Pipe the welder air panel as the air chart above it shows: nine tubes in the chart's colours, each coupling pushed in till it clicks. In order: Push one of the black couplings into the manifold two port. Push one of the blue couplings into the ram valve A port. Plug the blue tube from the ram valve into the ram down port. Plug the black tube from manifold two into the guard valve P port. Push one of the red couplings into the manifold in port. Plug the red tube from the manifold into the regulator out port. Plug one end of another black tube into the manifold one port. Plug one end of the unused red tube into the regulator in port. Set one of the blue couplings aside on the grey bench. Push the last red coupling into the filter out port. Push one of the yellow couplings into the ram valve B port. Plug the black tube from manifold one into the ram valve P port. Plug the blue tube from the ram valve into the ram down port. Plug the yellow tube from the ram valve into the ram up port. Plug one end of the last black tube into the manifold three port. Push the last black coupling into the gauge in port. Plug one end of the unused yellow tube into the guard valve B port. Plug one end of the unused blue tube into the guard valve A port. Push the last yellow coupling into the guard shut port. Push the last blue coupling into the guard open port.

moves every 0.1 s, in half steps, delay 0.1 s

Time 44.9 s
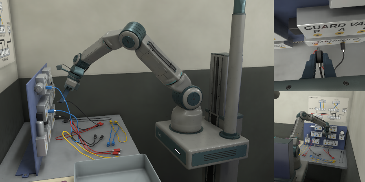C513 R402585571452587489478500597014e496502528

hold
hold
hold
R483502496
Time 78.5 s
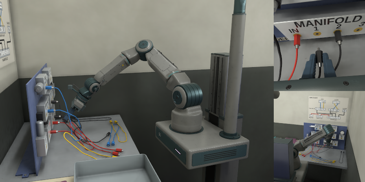C513 R400613580435574485478500598014e512523609

hold
hold
R483498496500498500500
R469496491
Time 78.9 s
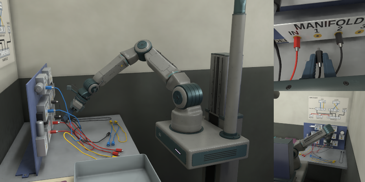C513 R400613579435574485478500598014e510524608

R463498490
R467498492
R472498493
R477500493
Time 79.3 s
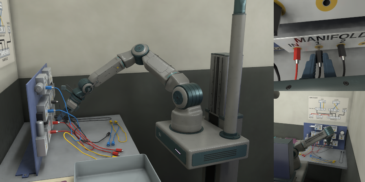C513 R392612578435575485477500597014e506529609

R474500492
R470500493
R471500495
R481500495
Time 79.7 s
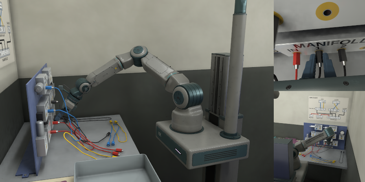C513 R390612577436576485477500597014e504532609

R488500496
R496500498
R500500500
R502498499
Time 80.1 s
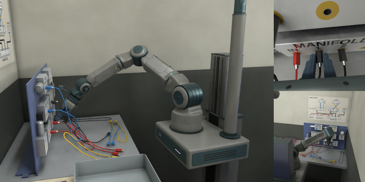C513 R390612577435575485478500597014e504531608

R503498501
hold
hold
R502498499498500501514
hold
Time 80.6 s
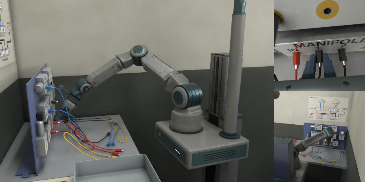C513 R390612577435575485478500597014e504530608

hold
R501500502
R512494504
R533484508
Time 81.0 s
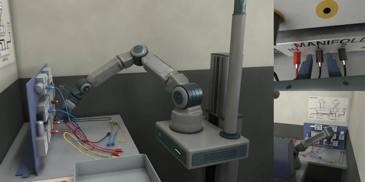C513 R391612577435574485478500597028e505530609

R545478505502506499500
R547482499502518499500
R546488490502526499500e508406422
R549488488501530497500e516438453
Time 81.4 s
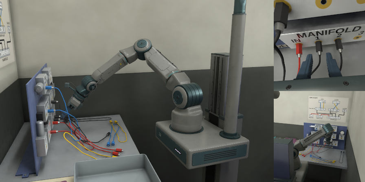C513 R399609579434574489484500599028e509519604

R552494485500544496500e516478492
R553498479500562496500e501492494
R553500467498572497500e482488471
R557500463498576497500e468484449
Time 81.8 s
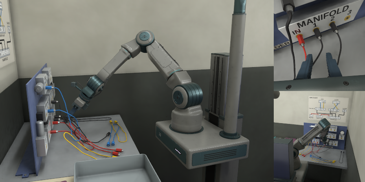C513 R410607575436576510515500599028e512511598

R560502463499578494500e459486441
R562502464499578494500e454494437
R561500462499578494500e453500440
R561502462497580495500e452508445
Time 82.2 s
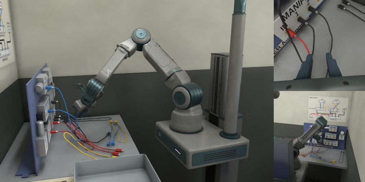C513 R422607567452577541565501576028e504508587

R560502460495580496500e453512451
R560504460495578496500e457518456
R559502462495578496500e462520462
R557502460495580496500e466520467
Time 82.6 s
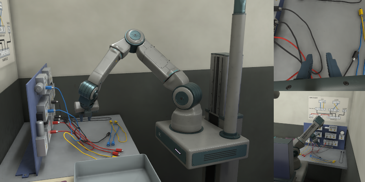C513 R434607560482580558596502528028e495510576

R555502459495580496500e472518473
R554502457494578499500e477516481
R551502457494576499500e485514491
R549500458496576500500e490510495
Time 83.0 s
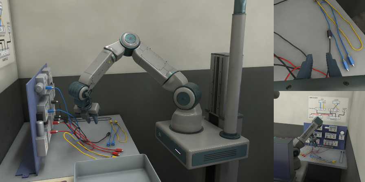C513 R446607551516582555596501471028e489513571

R547500459496578500500e495512508
R545500458497578502500e500508519
R543500459497578502500e507500519
R545500458497578502500e516490518
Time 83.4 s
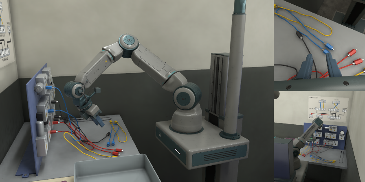C513 R456608542541584535564501424028e488515572

R544500457498578504500e525482518
R542500458499576503500e530476519
R540514461499572503500e527492535
R537536465500568504500e515518559
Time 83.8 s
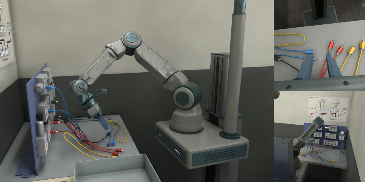C513 R465608533551586507513500401028e493512576

R527548476499548503500e500540561
R512552488498522501500e486550546
R502538496e485540526
hold
